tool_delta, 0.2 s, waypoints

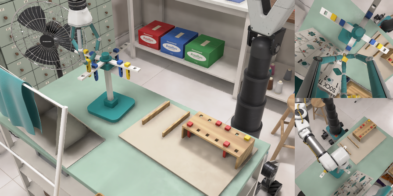R -241 603 1024, 0 100 0, 85 0 -52, 14, tips 0 -10 199, 13 8 199, -13 7 199. Base. Camera 907, -2 61 79, 100 2 0

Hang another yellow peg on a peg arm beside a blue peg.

R500500536500500500486t500511496i482492493m517492493 B500500500
